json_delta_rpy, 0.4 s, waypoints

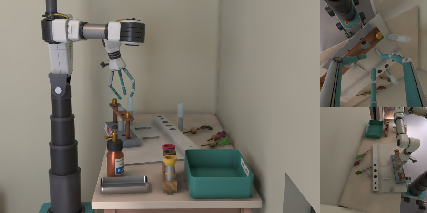R 319 13 206, 22 19 -96, 78 55 29, 50, tips 0 -32 200, 27 16 200, -28 16 199. Base. Camera 442 -2296 705, 2 97 -24, 100 -2 0

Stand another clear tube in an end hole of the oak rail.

{"arm": {"position": {"x": 18.0, "y": 178.1, "z": -10.4}, "rotation": {"roll": 7.4, "pitch": 9.2, "yaw": -27.0}, "thumb": {"thumb_x": 0.0, "thumb_y": 0.5, "thumb_z": -0.3}, "index": {"index_x": 0.4, "index_y": 0.1, "index_z": 0.1}, "middle": {"middle_x": 0.1, "middle_y": -0.2, "middle_z": -0.3}}, "base": {"forward": 0.0, "left": -0.1, "turn_left": 0.0}}
